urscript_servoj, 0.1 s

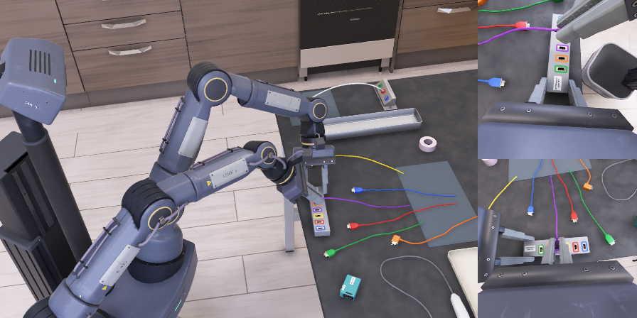R joints -70 75 -7 42 -31 51 50, 415 418 72, 56 33 -76, 50 -86 0, 8. L joints 56 21 5 86 17 72 -119, 382 484 20, 27 -48 -84, -87 -50 0, 40. Torso joints 374. Camera 790 -529 1204, -39 61 -69, 88 48 -7
servoj([-1.2274, 1.3137, -0.1294, 0.7399, -0.5397, 0.8886, 0.8750]) # right
rq_move(238) # right
servoj([0.9712, 0.3601, 0.0956, 1.4935, 0.2994, 1.2510, -2.0686]) # left
rq_move(163) # left
set_torso([0.374])

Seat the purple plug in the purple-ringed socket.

servoj([-1.2283, 1.3151, -0.1331, 0.7539, -0.5418, 0.8746, 0.8835]) # right
rq_move(255) # right
servoj([0.9726, 0.3605, 0.0960, 1.4921, 0.3017, 1.2537, -2.0701]) # left
rq_move(186) # left
